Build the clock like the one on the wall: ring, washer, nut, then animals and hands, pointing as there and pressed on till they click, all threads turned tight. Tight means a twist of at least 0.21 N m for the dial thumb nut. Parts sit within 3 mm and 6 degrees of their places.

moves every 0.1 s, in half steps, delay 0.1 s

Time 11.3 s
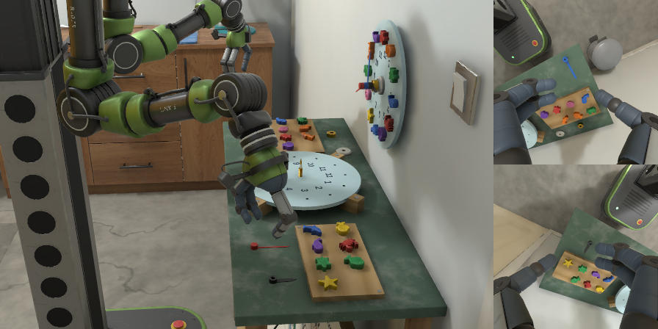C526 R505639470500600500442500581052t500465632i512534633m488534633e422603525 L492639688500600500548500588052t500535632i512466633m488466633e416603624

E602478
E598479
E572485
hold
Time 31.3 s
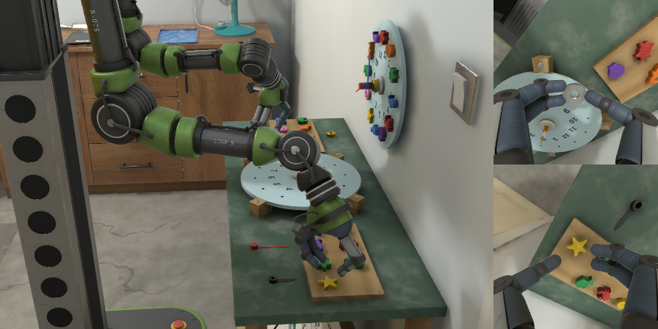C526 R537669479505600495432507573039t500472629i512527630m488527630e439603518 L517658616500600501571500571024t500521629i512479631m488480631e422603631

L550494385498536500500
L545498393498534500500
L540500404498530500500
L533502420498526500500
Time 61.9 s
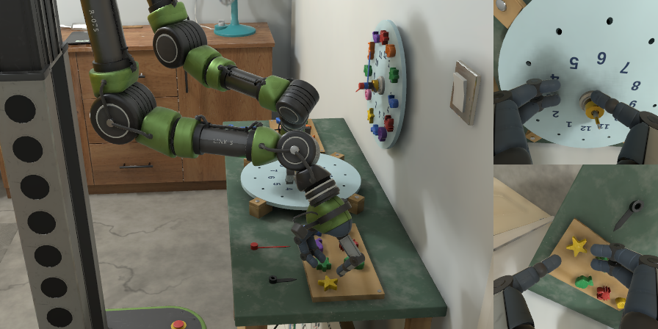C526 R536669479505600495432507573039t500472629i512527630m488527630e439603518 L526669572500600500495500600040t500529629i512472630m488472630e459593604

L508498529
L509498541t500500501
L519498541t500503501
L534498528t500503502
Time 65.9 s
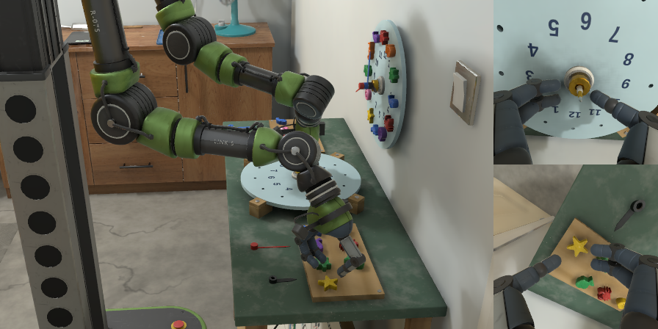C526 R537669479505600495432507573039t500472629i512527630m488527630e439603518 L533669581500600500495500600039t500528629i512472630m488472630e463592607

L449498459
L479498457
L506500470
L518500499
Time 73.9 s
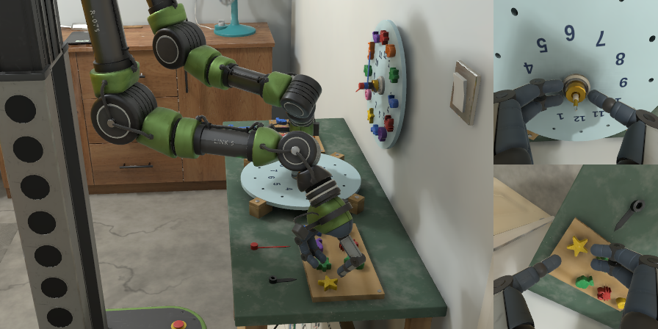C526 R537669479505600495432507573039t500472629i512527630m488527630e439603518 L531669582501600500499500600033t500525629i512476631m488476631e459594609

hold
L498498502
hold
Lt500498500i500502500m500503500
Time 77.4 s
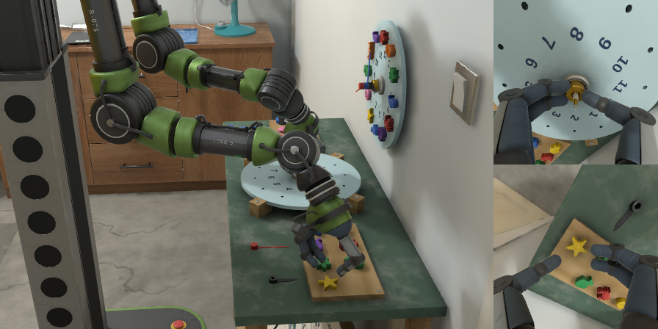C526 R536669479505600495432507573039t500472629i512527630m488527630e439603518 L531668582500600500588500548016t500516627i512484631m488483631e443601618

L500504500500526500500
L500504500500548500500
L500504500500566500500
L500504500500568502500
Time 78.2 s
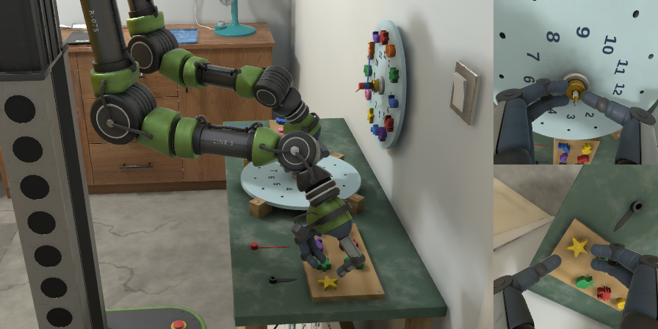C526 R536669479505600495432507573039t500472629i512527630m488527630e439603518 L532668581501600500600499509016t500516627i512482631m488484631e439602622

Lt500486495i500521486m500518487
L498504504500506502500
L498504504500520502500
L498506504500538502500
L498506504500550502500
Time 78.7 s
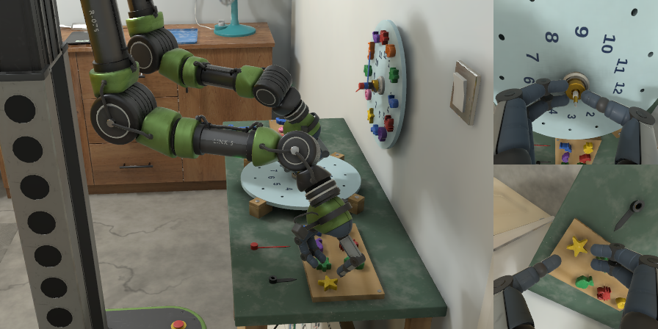C526 R536669479505600495432507573039t500472629i512527630m488527630e439603518 L532668581501600500600499505015t500515627i512482631m488484631e439602622

L498506506500554502500t500487495i500522484
L500506506500540502500
hold
hold
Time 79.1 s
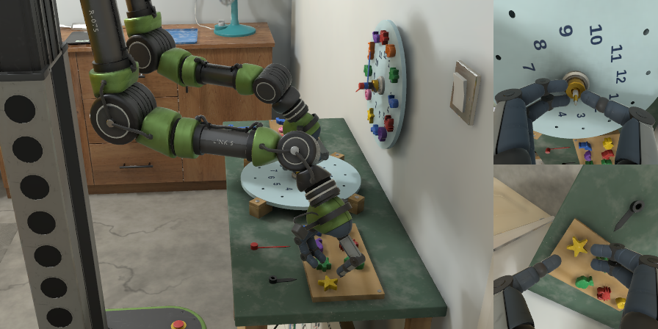C526 R536669479505600495432507573039t500472629i512527630m488527630e439603518 L531668581501600499598499479015t500515627i512481631m488485631e437602624

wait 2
Lt500494498i500513493m500509494
Lt500501500i500501500m500499500
Lt500502500i500499500m500498500
Lt500503500i500497500m500497500
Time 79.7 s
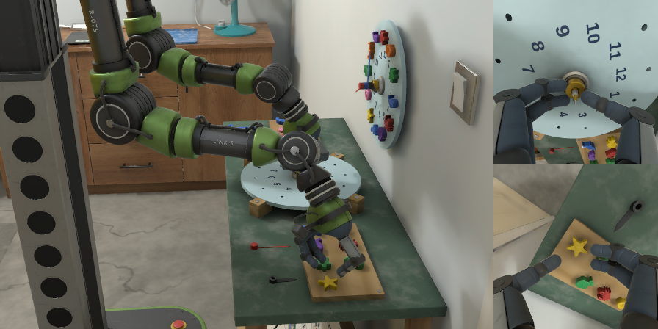C526 R536669479505600495432507573039t500472629i512527630m488527630e439603518 L532668581501600499597499476016t500515626i512480631m488485631e437602624

Lt500505501i500496500m500496500
L498504506t500508502i500495500m500492500
Lt500509503i500498500m500492500
Lt500505502i500499499
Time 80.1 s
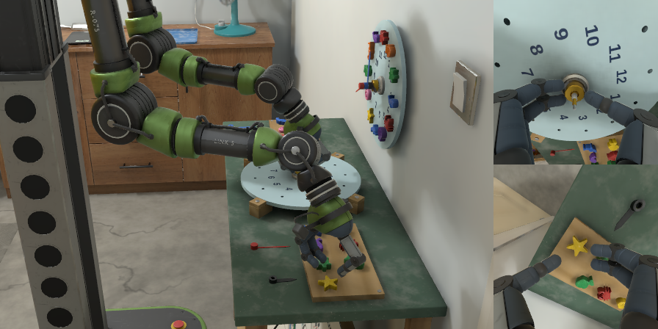C526 R537669479505600495432507573039t500472629i512527630m488527630e439603518 L532669582501600500597499475028t500522628i512476631m488478631e437602624

Lm500498499
Lm500501500
hold
Lm500501500
L498498502500480500500
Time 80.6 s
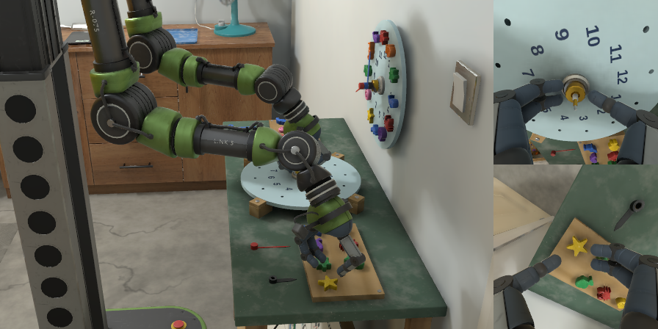C526 R536669479505600495432507573039t500472629i512527630m488527630e439603518 L532669582500600500597500475033t500525629i512476630m488476631e437602624

L498498502500446500500
L498498500500414500500
L498498500500396500500
L498498500500390500500
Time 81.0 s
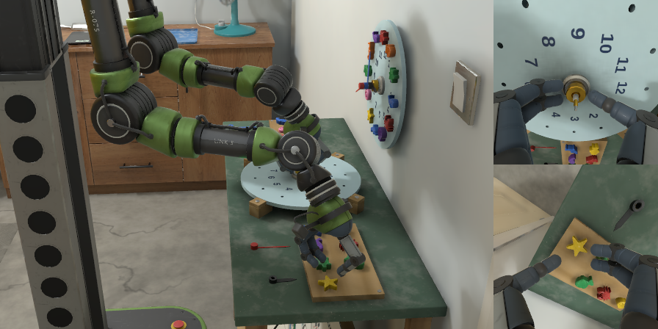C526 R536669479505600495432507573039t500472629i512527630m488527630e439603518 L531669582500600500600500507032t500525629i512476630m488476631e438602623

L500498500500388500500
L500498500500388500500
L500498500502388498500
L500498500502390500500
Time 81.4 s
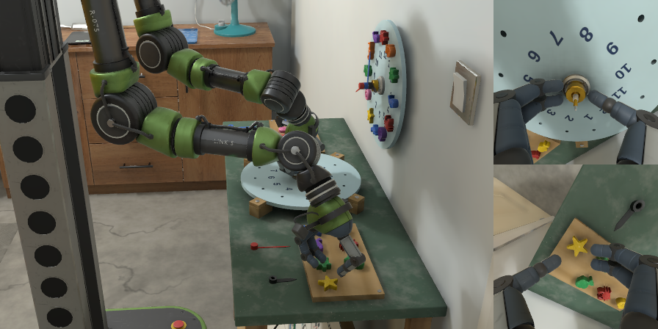C526 R537669479505600495432507573039t500472629i512527630m488527630e439603518 L531669582500600499574501567032t500525629i512476630m488476631e445600617

L498500502502390500500
L498498502500410500500
L498498502500444500500
hold
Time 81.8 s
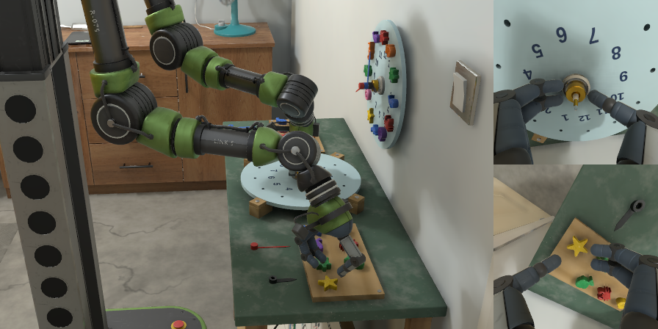C526 R537669479505600495432507573039t500472629i512527630m488527630e439603518 L531669582500600500523500597032t500525629i512476630m488476631e455596611

hold
hold
hold
L498500504t500496500i500505500m500505500
hold
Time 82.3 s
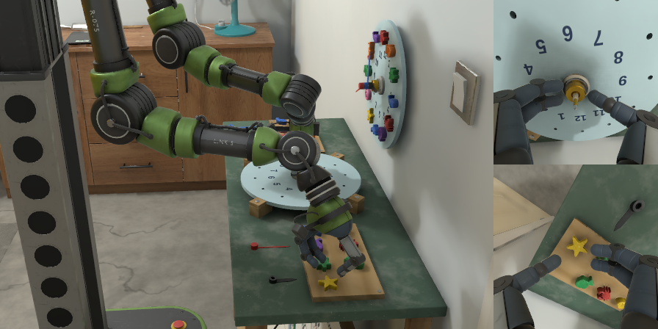C526 R536669479505600495432507573039t500472629i512527630m488527630e439603518 L531669582500600500517500599032t500525629i512476630m488476631e457595610

Lt500496500i500505500m500505500
Lt500496501i500505500m500505500
Lt500496501i500505500m500505500
Lt500498500i500505500m500500499
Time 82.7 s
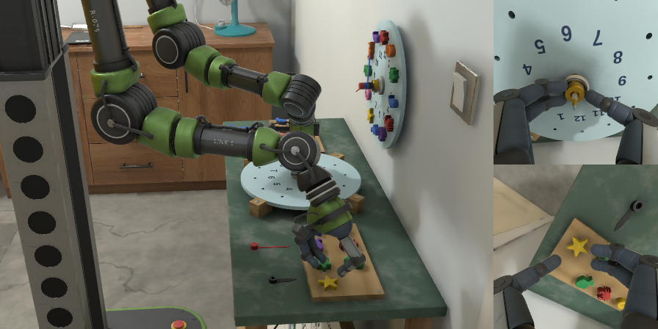C526 R537669479505600495432507573039t500472629i512527630m488527630e439603518 L531669582500600500517500599022t500520629i512481630m488481631e457595610

Lt500492495i500505497m500506496
L498500502500504500500t500485489i500511493m500512493
L498500502500522500500t500485489m500513493
L498500502500542500500t500485491i500513493m500514494
L498500502500558500500t500488495i500514492m500515493
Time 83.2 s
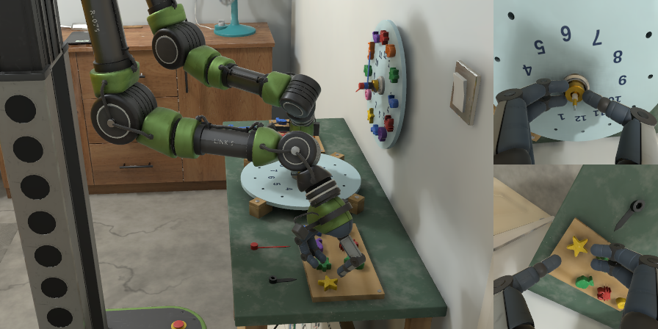C526 R537669479505600495432507573039t500472629i512527630m488527630e439603518 L532669582500600500524500597016t500515625i512482631m488482631e455596611

L496500502500566500500t500487494i500517490m500517491
L494502504500568500500t500485492i500519488m500518489
L492504503500566500500i500521487
L490502505500548500500
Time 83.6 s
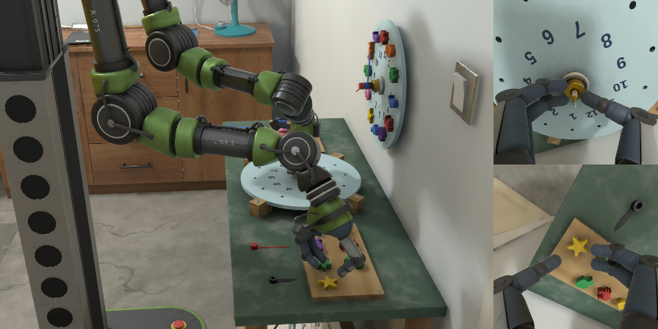C526 R537669479505600495432507573039t500472629i512527630m488527630e439603518 L532668581500600500557500582016t500515626i512481632m488485632e450598614

L490502507t500483491i500522487m500515489
hold
hold
hold
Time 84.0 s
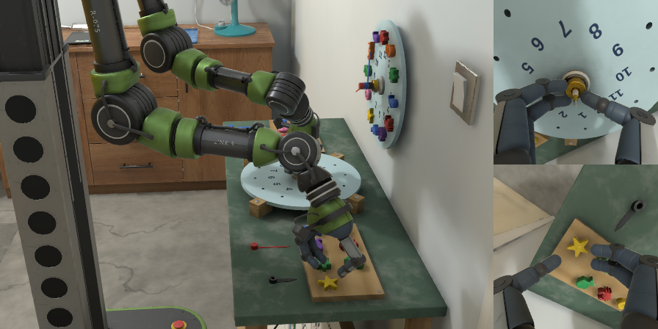C526 R537669479505600495432507573039t500472629i512527630m488527630e439603518 L533668581501600500568500573014t500515626i512481631m488487631e448599615

Lt500492496i500512494m500507495
Lt500500499i500501500m500500499
Lt500502500i500499500m500498500
Lt500503500i500497500m500497500
Lt500504501i500496500m500495500
Lt500508502i500494500m500487500
Lt500509503i500496499m500485500
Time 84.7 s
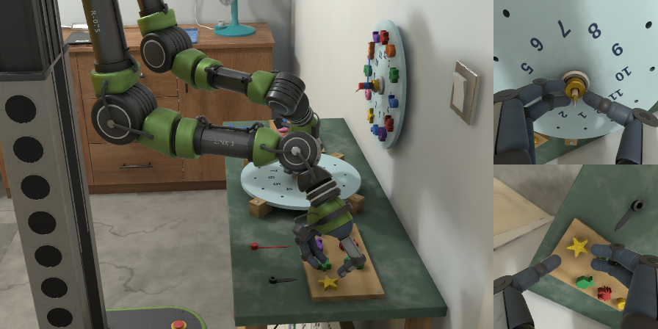C526 R537669479505600495432507573039t500472629i512527630m488527630e439603518 L533669581501600500569500573020t500519626i512477632m488486631e448599615

Lt500505503i500498499m500484500
Lt500502502i500500499m500495500
Lt500501501m500501500
Lm500503500
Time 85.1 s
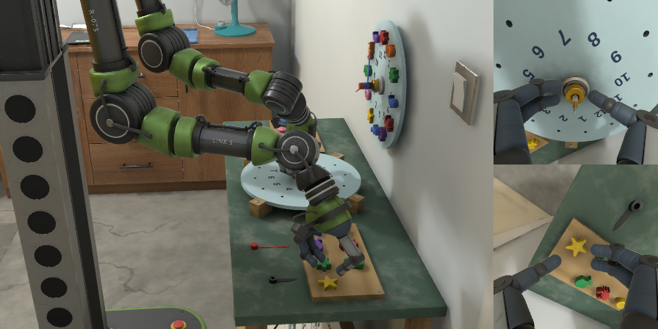C526 R536669479505600495432507573039t500472629i512527630m488527630e439603518 L531669582500600500569500572035t500525629i512474631m488472631e447599616

hold
L498492502500504500500
L498482502500510500500
L496472502500510500500
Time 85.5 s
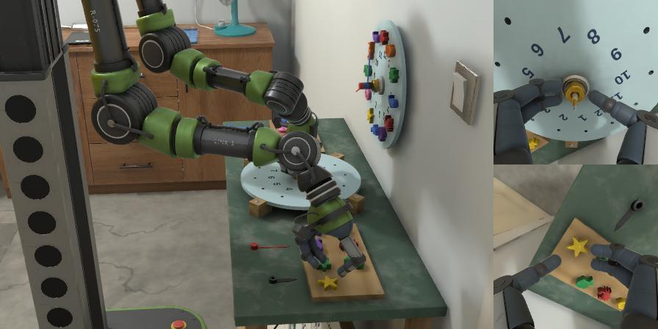C526 R537669479505600495432507573039t500472629i512527630m488527630e439603518 L531668582500600500570500571034t500526629i512475631m488474631e447599616

L498460502500508500500
L489456513
L474460534
L462470566
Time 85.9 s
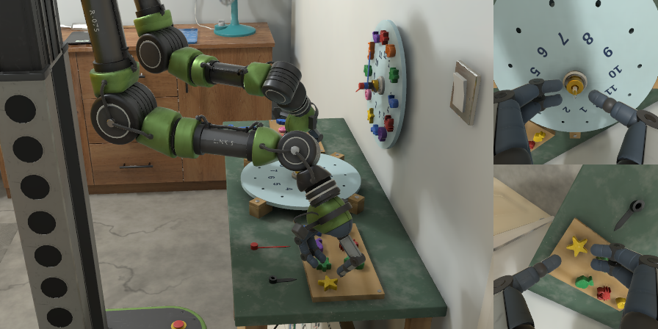C526 R536669479505600495432507573039t500472629i512527630m488527630e439603518 L531662583500600500573500568034t500526629i512475631m488475631e445600617

L458478595502500498500
L464484618
L472490628502500496500
L477494631
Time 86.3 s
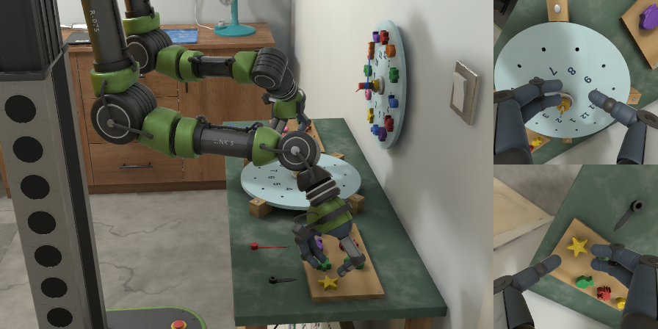C526 R536669479505600495432507573039t500472629i512527630m488527630e439603518 L524658602501600500573499568034t500526629i512475631m488475631e432603627

L481498631504500498500
L485500631504500498500
L489502632
L491506632504498496500
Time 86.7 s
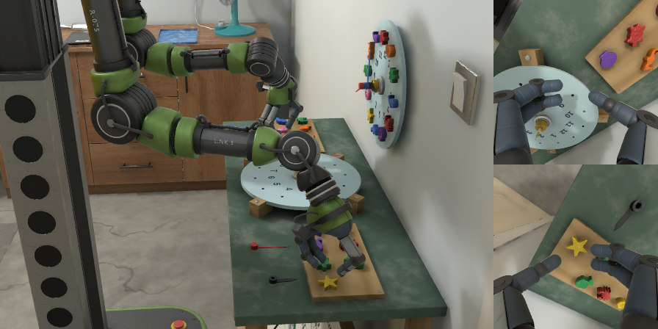C526 R536669479505600495432507573039t500472629i512527630m488527630e439603518 L522658622502600502573498568034t500526629i512475631m488475631e425603630

L495508632
L495512632504500496500
L502514630
R498506502 L504520623
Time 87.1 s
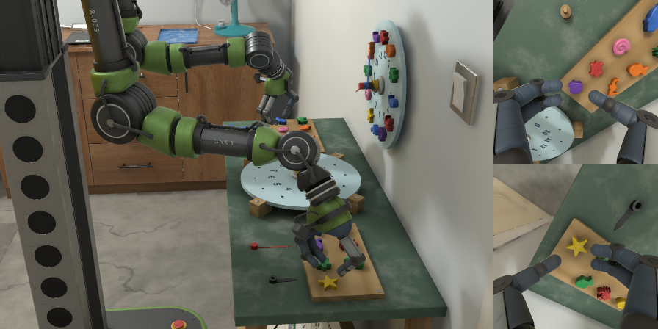C526 R536669479505600495432507573039t500472629i512527630m488527630e439603518 L521660645504600503573496568034t500526629i512475631m488475631e420603630

R498516504 L509524611504500498500
R498526504500498500500 L514526591
R498528504 L519528571
R498526502 L519530549502500498500
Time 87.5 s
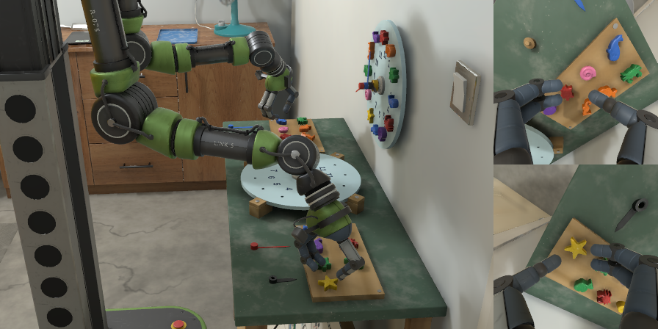C526 R536672480505600495432507573039t500472629i512527630m488527630e439603518 L523664663504600504573494568034t500526629i512475631m488475631e423603630

R498520502 L518528529
R498514500 L511522513
hold
hold
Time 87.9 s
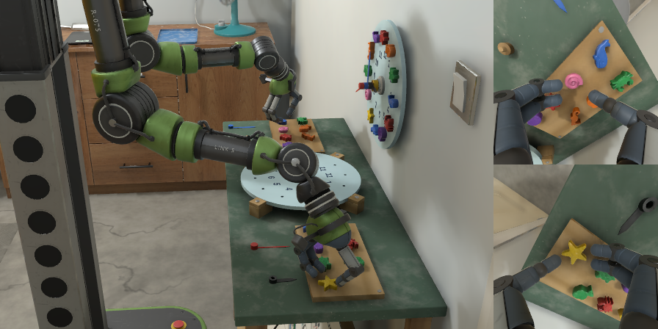C526 R536675480505600495431507572039t500472629i512527630m488527630e440603518 L526669668505600505573493568034t500526629i512475631m488475631e428603631

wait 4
L498500498
hold
hold
hold
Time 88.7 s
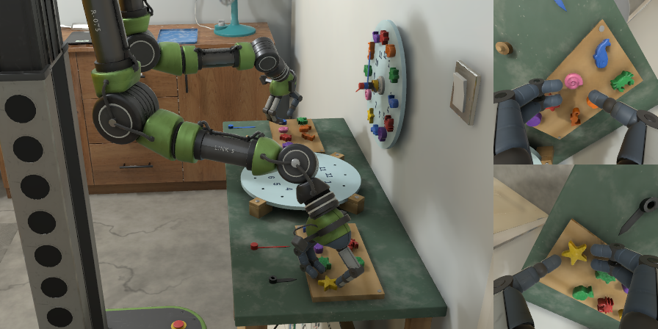C526 R536676480505600495431507572039t500472629i512527630m488527630e440603518 L526669668505600505573493568034t500526629i512475631m488475631e428603631

Rt500504500i500496500m500496500
Rt500505500i500495500m500495500
Rt500505500
Rt500505500i500495500m500495500
Rt500505500i500495500m500495500
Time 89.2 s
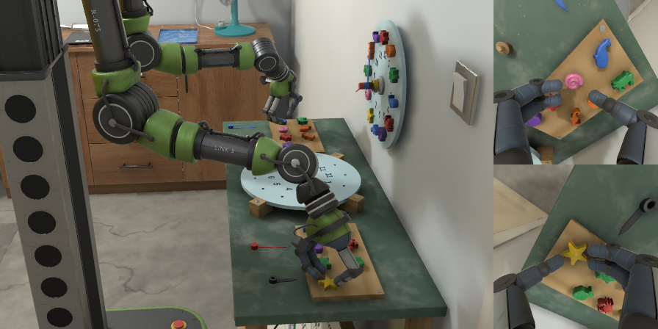C526 R536676480505600495431507572029t500477629i512523630m488523630e440603518 L526669668505600505573493568034t500526629i512475631m488475631e428603631

Rt500505500i500495500m500495500
Rt500501499i500499500m500499500
Rt500505497i500497498m500497498
Rt500508495i500495497m500495497
Rt500509495i500494497m500494497
Rt500509495
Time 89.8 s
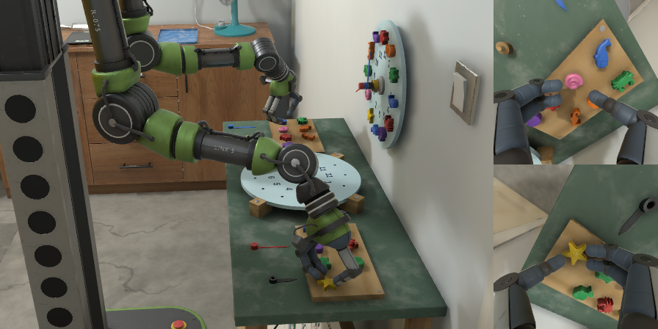C526 R536676480505600495431507572026t500478629i512521630m488521630e440603518 L526669668505600505573493568034t500526629i512475631m488475631e428603631

hold
R498496500 L498498500
hold
R498492500
R498484500
R498472504
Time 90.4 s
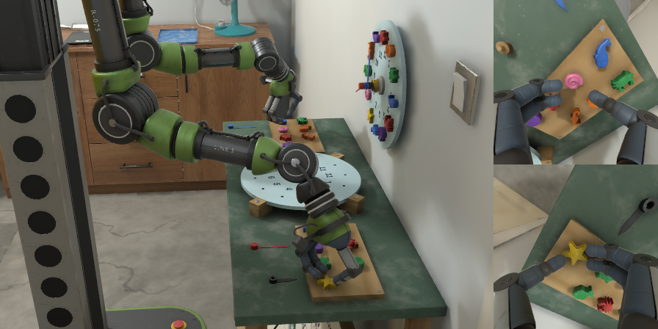C526 R536675480505600495431507572026t500478629i512521630m488521630e440603518 L526669668505600505573493568034t500526629i512475631m488475631e428603631

R492460524500494500500
R487456549500490500500
R477458581500482500500
R469464606500478500500
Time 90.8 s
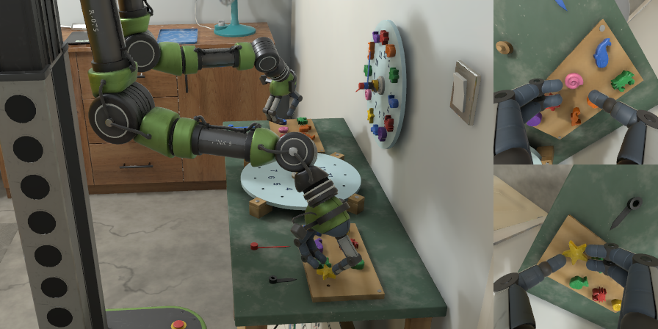C526 R536669483505600495430507571026t500478629i512521630m488521630e437603519 L526669668505600505573493568034t500526629i512475631m488475631e428603631

R464472622500474500500
R464478630500472500500
R463482632502470500500
R463486634502470500500
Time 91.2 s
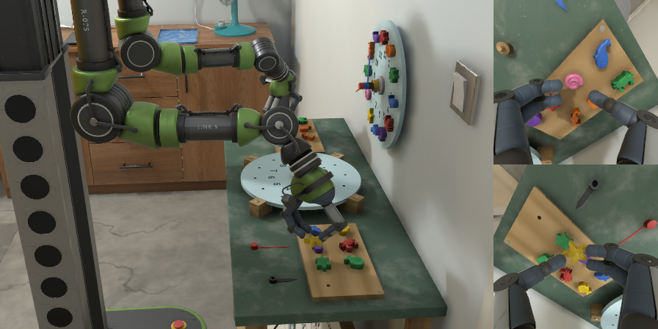C526 R530664503506600495420508560026t500478629i512521630m488521630e427603520 L526669668505600505573493568034t500526629i512475631m488475631e428603631

R463488634502470500500
R461490634502470500500
R463492634502470500500
R461494634502470500500
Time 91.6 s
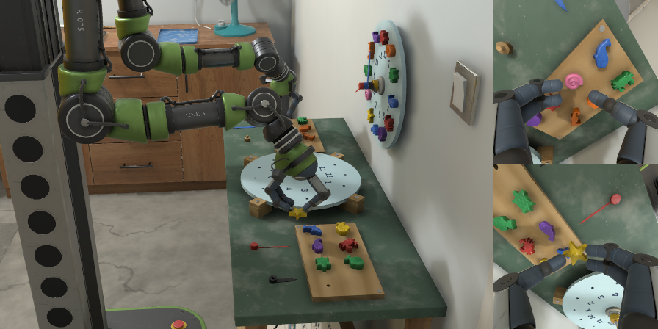C526 R523662529507600496410508543026t500479629i512521630m488521630e420603517 L526669668505600505573493568034t500526629i512475631m488475631e428603631

R463496634502472500500
R463496634502472500500
R463498636502470502500
R463498636502470502500
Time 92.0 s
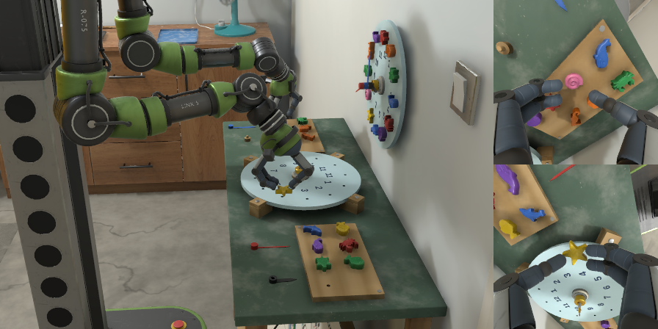C526 R518661549507600497405508529026t500479629i512521630m488521630e421603514 L526669668505600505573493568034t500526629i512475631m488475631e428603631

R463500636502470500500
R463502632502472500500
R466504624502474500500
R469504614502476502500
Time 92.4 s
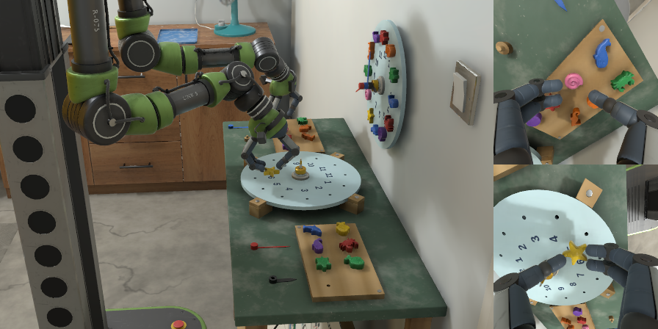C526 R511661575508600499401508509026t500479629i512521630m488521630e429603517 L526669668505600505573493568034t500526629i512475631m488475631e428603631

R474504597502478500500
R477506579502482500500
R482510555502488500500
R488512535500492500500
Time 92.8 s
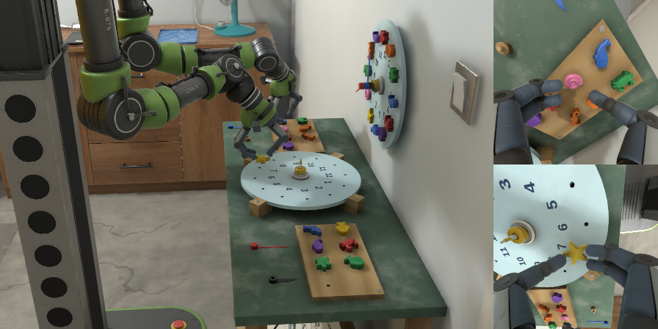C526 R507662590508600500400508498026t500479629i512521630m488521630e433603522 L526669668505600505573493568034t500526629i512475631m488475631e428603631

R493510518
hold
R500500500502500500500
hold
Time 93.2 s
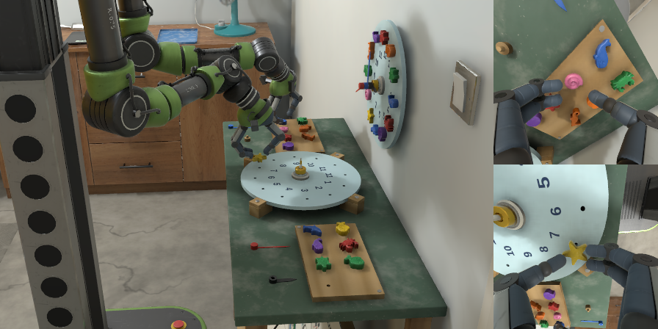C526 R506664595508600500400508494026t500479629i512521630m488521630e434603524 L526669668505600505573493568034t500526629i512475631m488475631e428603631

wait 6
R498498498
hold
hold
R500508496 L498510498t500499500i500501500m500501500
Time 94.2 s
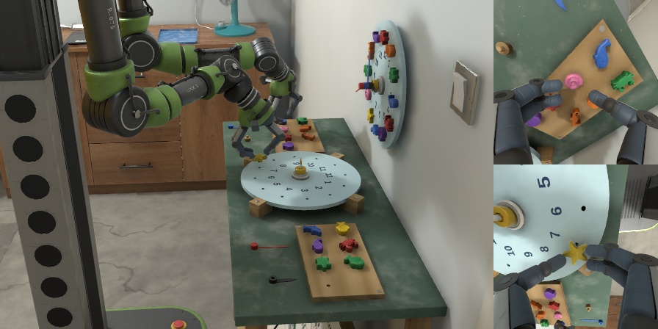C526 R506664595507600501400507495026t500479629i512521630m488521630e434603524 L526669668505600505573493568034t500526629i512475631m488475631e428603631

R500518494 L498522498t500496499i500503499m500503499
R498520494 L498528498t500499500i500501500m500501500
R498514496 L500528498t500496498i500504499m500504499
R498510498 L500522498t500501500i500501500m500501500
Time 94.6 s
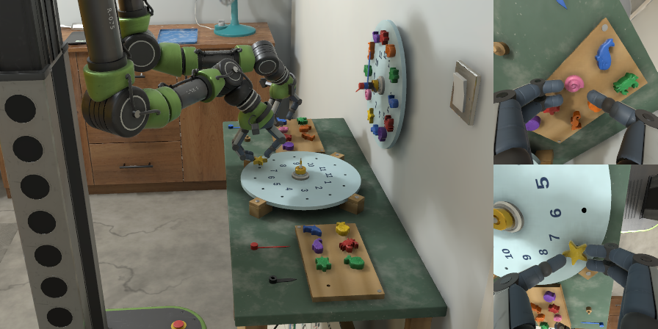C526 R506666594507600500400507495026t500479629i512521630m488521630e434603523 L526672668505600505573493568030t500524629i512476630m488476630e428603631

R498510498 L498518498t500501501
R498510500
R498508500
hold
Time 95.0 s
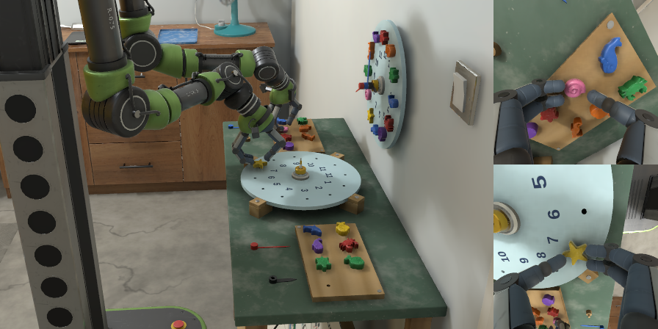C526 R506668594507600501400507495026t500479629i512521630m488521630e434603524 L526676668505600505573493568030t500524629i512478630m488478630e429603631

hold
hold
hold
hold
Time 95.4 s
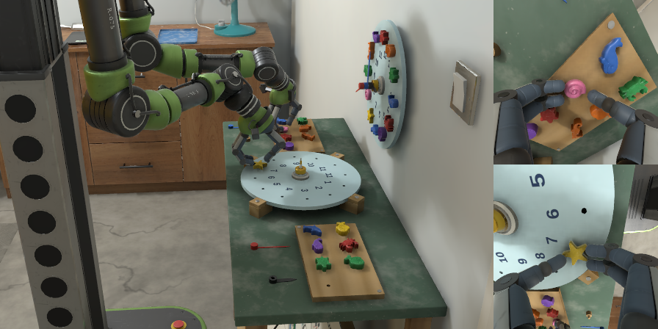C526 R506669594507600500400507495026t500479629i512521630m488521630e434603524 L526676668505600505573493568030t500524629i512478630m488477630e429603631

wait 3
R498504498500502500500
R498510498
R498518498
R498524498 L500498498
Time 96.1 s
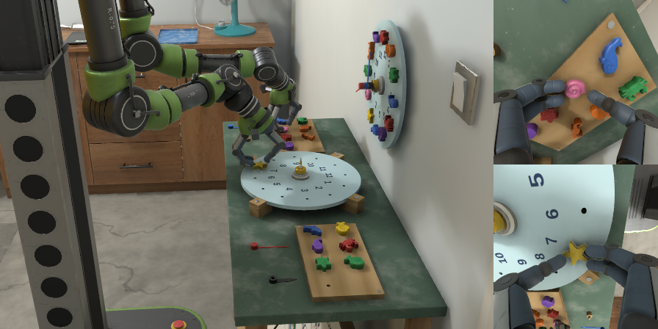C526 R506669594507600500400507495026t500479629i512521630m488521630e434603524 L526676668505600505573493568030t500524629i512478630m488477630e429603631

R498530496 L500498498
R498536496
hold
R498530496
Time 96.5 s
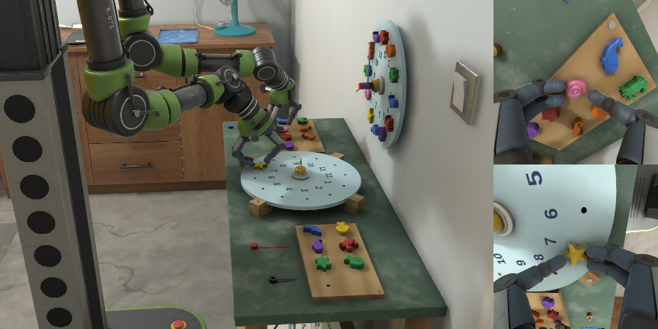C526 R506670595508600501400508496026t500478627i512522628m488522628e434603524 L526675668505600505573493568030t500524629i512478630m488477630e429603632

R498518496
R498506496
R498498496
R498492496
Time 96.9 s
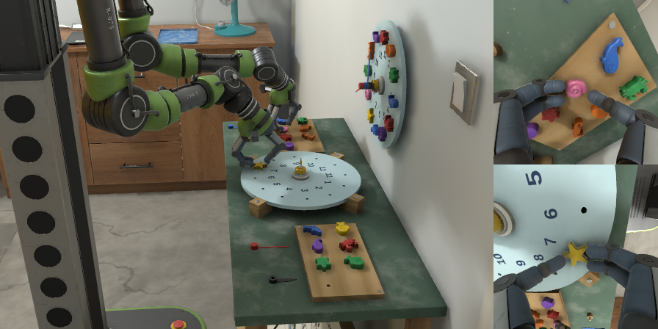C526 R506670595508600501400508496026t500478628i512522628m488522629e434603524 L526676668505600505573493568030t500524629i512478630m488477630e429603632

R498490496
hold
hold
hold
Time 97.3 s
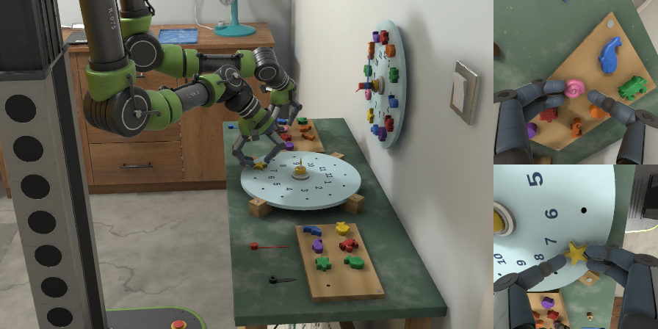C526 R506670595507600500400507496026t500479629i512521630m488521630e434603524 L527676668505600505573493568030t500524629i512478630m488477630e429603632

hold
Rt500505498i500497499m500497499 Lt500495500i500504500m500504500
R498496498t500501500i500500499m500501500
Rt500498500i500502500m500502500 Lt500495500i500504500m500505500
R498496496t500497500i500503500m500503500 Lt500495500i500504500m500504500
